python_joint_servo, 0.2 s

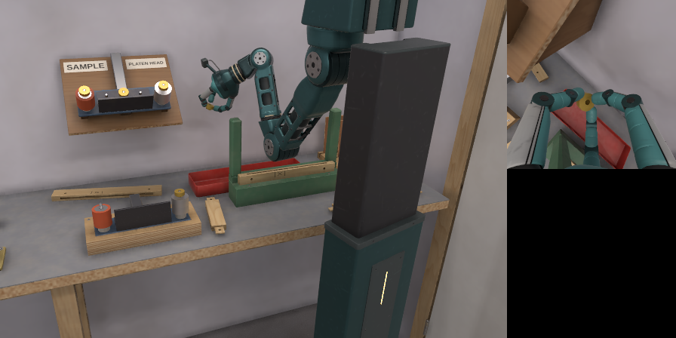R joints 4 29 130 52 -109 104, 560 66 314, 71 9 -70, 10 -99 -3, 20, tips 0 -22 152, 8 5 146, -20 12 152. Torso joints 751. Base. Camera -706 770 745, 74 -52 -42, -56 -83 2
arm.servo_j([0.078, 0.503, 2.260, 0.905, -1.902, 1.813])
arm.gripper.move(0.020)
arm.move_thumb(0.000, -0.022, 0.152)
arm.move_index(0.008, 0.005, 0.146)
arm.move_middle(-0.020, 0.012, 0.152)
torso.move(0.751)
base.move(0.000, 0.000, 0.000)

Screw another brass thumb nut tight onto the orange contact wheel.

arm.servo_j([-0.002, 0.494, 2.335, 0.988, -1.926, 1.894])
arm.gripper.move(0.005)
arm.move_thumb(0.000, -0.012, 0.148)
arm.move_index(0.008, 0.005, 0.145)
arm.move_middle(-0.007, 0.004, 0.146)
